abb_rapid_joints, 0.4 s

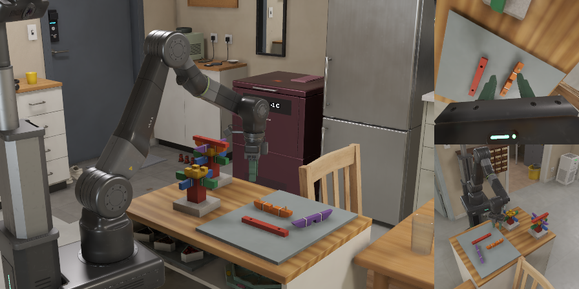R joints -6 39 78 0 62 55, 595 -6 147, 0 0 -100, 75 66 0, 42. Torso joints 460. Base. Camera -535 -1278 770, 58 76 -29, 79 -61 -1
MoveAbsJ [-6.3,39.4,78.5,0.2,62.1,55.0], vmax, fine, tool0;
g_MoveTo 41.9;
Set_torso [459.7];
Set_base [0.0,0.0,0.0];

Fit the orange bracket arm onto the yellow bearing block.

MoveAbsJ [-1.4,44.6,73.5,0.2,61.7,66.7], vmax, fine, tool0;
Set_base [0.0,0.1,0.0];
